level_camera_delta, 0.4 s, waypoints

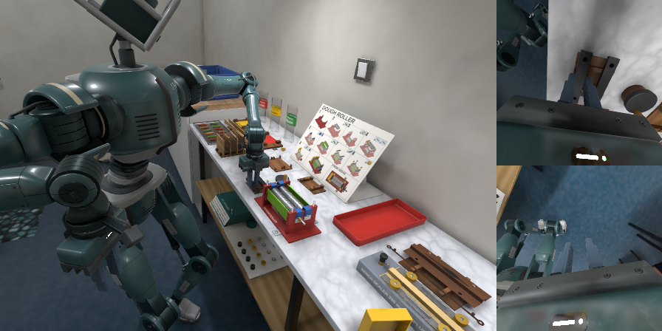R -237 423 332, 1 100 1, -16 1 -99, 25. L 44 574 912, 0 100 0, 91 0 41, 17. Base. Camera 597, 2 48 88, 100 -4 0

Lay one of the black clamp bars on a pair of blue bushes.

L509385489501524500483 B500500500
